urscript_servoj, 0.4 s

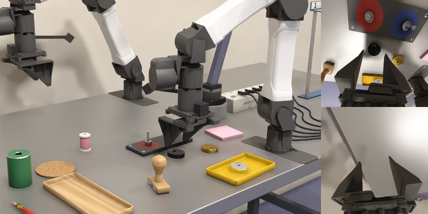R joints 1 26 73 82 90 3, 399 -295 117, -3 -1 -100, 3 100 -1, 75. L joints 21 -1 124 57 90 110, 295 165 42, 0 0 -100, -100 1 0, 56. Camera 1139 1058 501, -63 -72 -29, -75 66 2
servoj([0.0138, 0.4623, 1.2749, 1.4311, 1.5779, 0.0443]) # right
rq_move(0) # right
servoj([0.3663, -0.0213, 2.1672, 0.9990, 1.5678, 1.9279]) # left
rq_move(63) # left

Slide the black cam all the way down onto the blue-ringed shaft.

servoj([0.3634, -0.0045, 2.1961, 0.9436, 1.5723, 1.9270]) # left
